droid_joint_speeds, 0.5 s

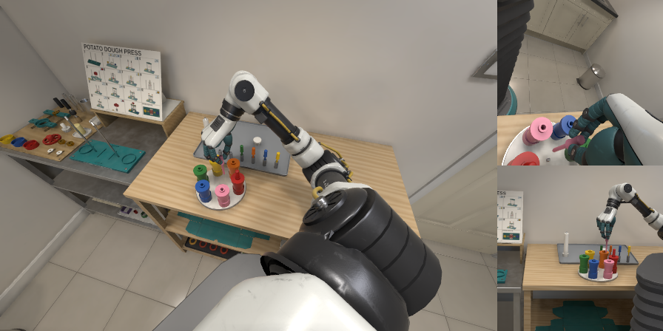R joints 23 47 119 92 -105 -40, 394 -273 208, 0 -1 -100, 13 99 -1, 6, tips 15 35 124, 24 56 125, 6 56 125, -10 43 56, -22 42 50. Torso joints 400. Base. Head -44 50. Camera 52 -59 648, 45 -45 -77, -70 -72 1

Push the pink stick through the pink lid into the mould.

[-0.12, -0.04, 0.24, 0.02, 0.01, 0.06, 1.00, 0.000, 0.000, 0.000, 0.000, 0.000, 0.000, 0.000, 0.000, 0.000, 0.000, 0.000, 0.000, 0.000, 0.000, 0.000, 0.000, 0.000, 0.000, 0.000, 0.00, 0.00]
